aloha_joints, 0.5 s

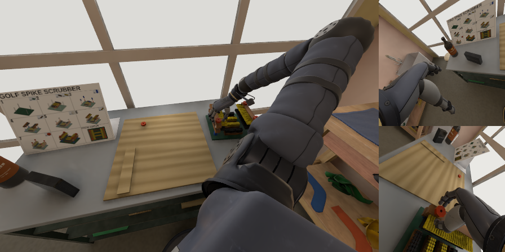R joints 14 120 -65 93 -2 49 68, 296 -582 132, 0 0 -100, 73 68 0, 41, tips 14 19 124, 23 74 125, 6 75 125, -10 40 66, -22 39 60. L joints 4 118 36 118 111 -79 43, 401 300 462, 0 0 -100, -100 0 0, 96, tips 15 12 123, 21 -106 124, 4 -106 125, -13 -107 122, -28 -104 102. Torso joints 777. Base. Head -52 44. Camera 100 -68 603, 44 -56 -70, -79 -61 0
[0.068, 2.060, 0.632, 2.066, 1.929, -1.379, 0.744, 1.00, 0.015, 0.012, 0.123, 0.021, -0.106, 0.124, 0.004, -0.106, 0.125, -0.013, -0.107, 0.122, -0.028, -0.104, 0.102, 0.242, 2.087, -1.134, 1.629, -0.032, 0.850, 1.192, 0.43, 0.014, 0.019, 0.124, 0.023, 0.074, 0.125, 0.006, 0.075, 0.125, -0.010, 0.040, 0.066, -0.022, 0.039, 0.060, 0.777, 0.000, 0.000, 0.000, -0.913, 0.775]

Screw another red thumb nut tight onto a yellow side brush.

[0.069, 2.059, 0.631, 2.066, 1.929, -1.380, 0.743, 1.00, 0.015, 0.012, 0.123, 0.021, -0.106, 0.124, 0.004, -0.106, 0.125, -0.013, -0.107, 0.122, -0.028, -0.104, 0.102, 0.181, 2.000, -1.004, 1.489, -0.203, 1.107, 1.058, 0.43, 0.014, 0.019, 0.124, 0.023, 0.074, 0.125, 0.006, 0.074, 0.125, -0.010, 0.040, 0.066, -0.021, 0.039, 0.059, 0.777, 0.000, 0.000, 0.000, -0.913, 0.775]
